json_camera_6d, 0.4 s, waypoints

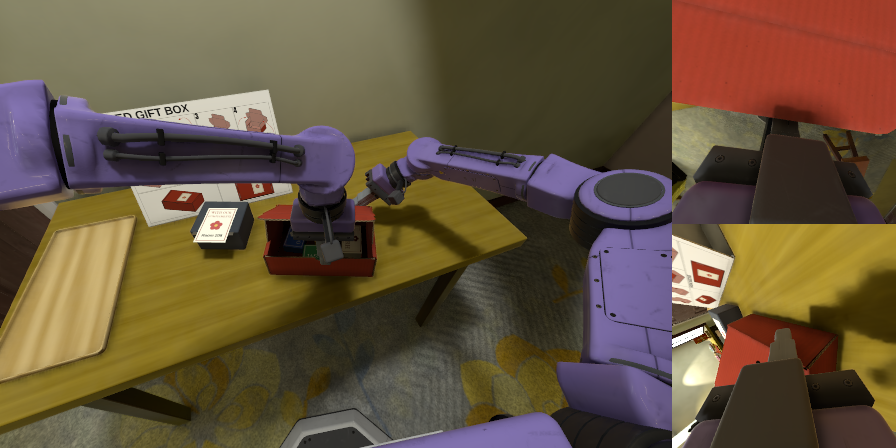R 54 -54 714, -71 45 55, 71 49 51, 0. L -19 57 487, 0 66 75, 100 1 -2, 0. Base. Camera 570, 0 -66 -75
{"right": {"position": [0.054, -0.054, 0.714], "rotation": [0.036, -0.749, 0.662, 0.707, 0.488, 0.513], "gripper": 0.000}, "left": {"position": [-0.019, 0.057, 0.487], "rotation": [0.022, -0.749, 0.662, 1.000, 0.014, -0.018], "gripper": 0.000}, "base": [0.000, 0.000, 0.000]}

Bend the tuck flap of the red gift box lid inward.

{"right": {"position": [0.053, -0.054, 0.714], "rotation": [0.036, -0.748, 0.662, 0.707, 0.487, 0.512], "gripper": 0.000}, "left": {"position": [-0.018, 0.056, 0.496], "rotation": [0.023, -0.751, 0.660, 1.000, 0.012, -0.021], "gripper": 0.000}, "base": [0.000, 0.000, 0.000]}
